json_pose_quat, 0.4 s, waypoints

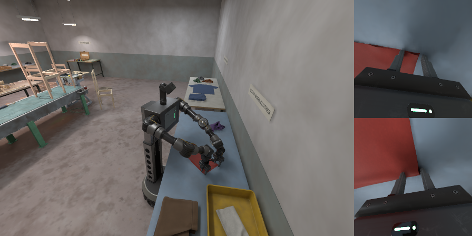R 550 -84 13, 0 1 -100, 90 -44 -1, 39. L 635 83 14, 0 1 -100, 89 -45 0, 45. Base. Camera 768 -1068 1180, -41 76 -50, 88 48 2
{"right": {"position": [0.550, -0.084, 0.013], "rotation": [0.005, -0.850, -0.527, -0.002], "gripper": 0.039}, "left": {"position": [0.635, 0.083, 0.014], "rotation": [0.002, -0.852, -0.524, -0.002], "gripper": 0.045}, "base": [0.000, 0.000, 0.000]}

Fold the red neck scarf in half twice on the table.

{"right": {"position": [0.556, -0.088, 0.010], "rotation": [0.000, -0.850, -0.526, -0.001], "gripper": 0.028}, "left": {"position": [0.641, 0.080, 0.009], "rotation": [-0.001, -0.852, -0.524, 0.000], "gripper": 0.027}}
